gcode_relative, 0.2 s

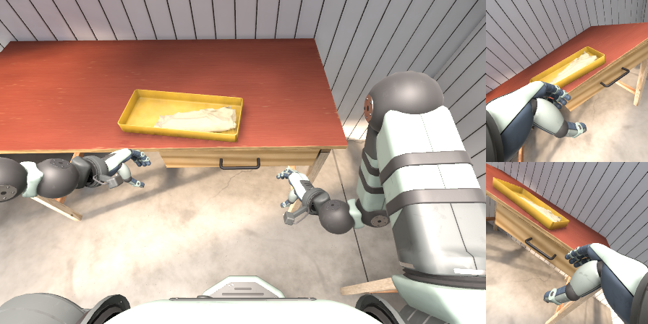R 408 -112 900, 17 38 -91, 98 4 21, 70, tips 13 -2 104, 17 80 106, 3 80 105, -11 81 103. L 417 258 985, 1 -37 -93, -100 0 -1, 50, tips 13 -8 105, 18 -70 105, 3 -71 105, -11 -71 102. Base. Head 0 58. Camera 123 2 1510, 53 0 -85, 0 -100 0

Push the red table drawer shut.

M2
